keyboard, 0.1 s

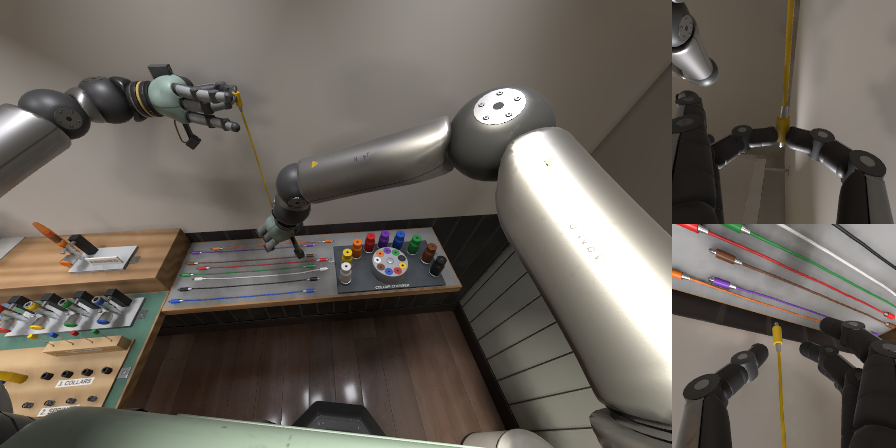R -159 510 444, -30 86 42, -81 0 -58, 29, tips 0 -24 145, 23 41 147, 0 23 147, -23 41 147. L -188 149 478, 100 0 10, -10 0 100, 5, tips 0 10 130, 23 -83 144, 0 -13 131, -23 -77 145. Base. Camera 1513, 0 72 69, 100 0 0

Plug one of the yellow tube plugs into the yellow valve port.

L> x5
